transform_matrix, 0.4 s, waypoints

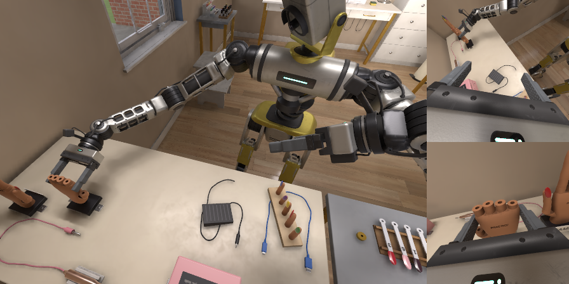R 675 -511 943, 96 20 -19, 21 -98 0, 86. L 403 48 1161, -2 -78 -63, -82 37 -44, 110. Base. Camera 725 33 1471, -59 -31 -74, -47 88 1
right matrix: 0.188 0.205 0.961 0.675 0.039 -0.979 0.202 -0.511 0.981 -0.001 -0.192 0.943; gripper: 0.086
left matrix: -0.569 -0.822 -0.018 0.403 -0.506 0.367 -0.780 0.048 0.648 -0.435 -0.625 1.161; gripper: 0.110
base: 0.000 0.000 0.000

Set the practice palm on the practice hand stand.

right matrix: 0.184 0.208 0.961 0.675 0.041 -0.978 0.204 -0.511 0.982 0.001 -0.189 0.922; gripper: 0.076
